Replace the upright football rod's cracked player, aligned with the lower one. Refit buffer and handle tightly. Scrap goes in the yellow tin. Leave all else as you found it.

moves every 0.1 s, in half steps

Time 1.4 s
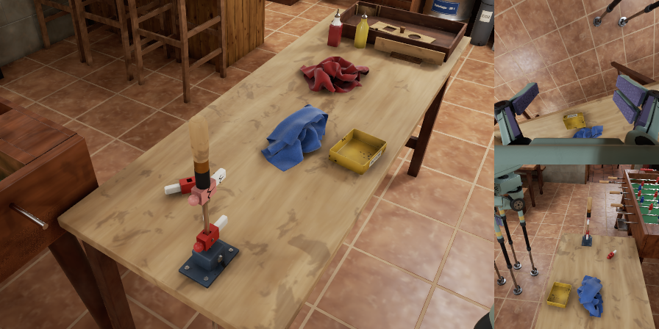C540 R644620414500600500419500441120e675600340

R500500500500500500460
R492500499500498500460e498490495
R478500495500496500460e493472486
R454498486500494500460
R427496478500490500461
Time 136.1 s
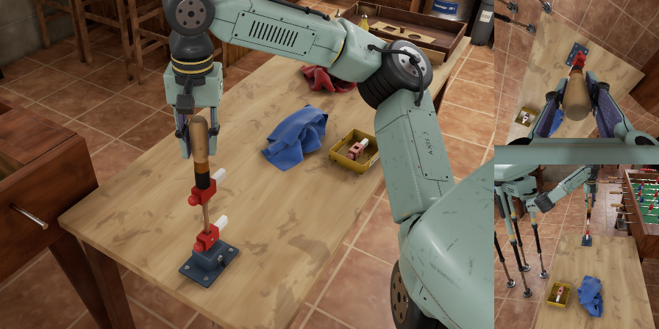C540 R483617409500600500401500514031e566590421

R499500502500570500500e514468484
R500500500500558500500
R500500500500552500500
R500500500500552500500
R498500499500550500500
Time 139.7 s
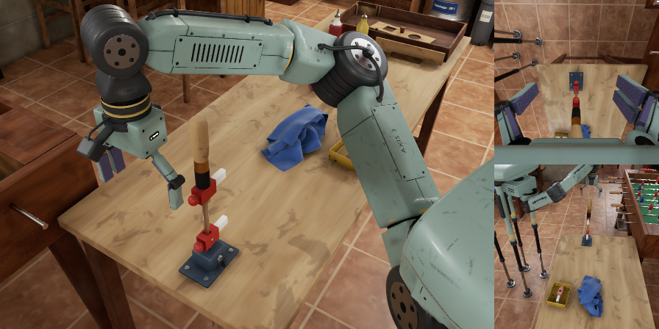C540 R464617380500600500416500554120e544583413

hold
hold
hold
hold
hold
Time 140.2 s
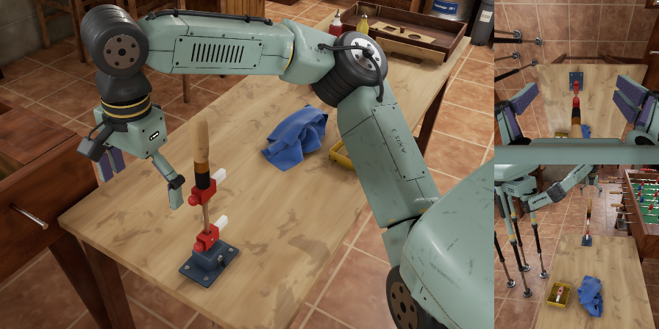C540 R464617380500600500416500554120e544583413

done
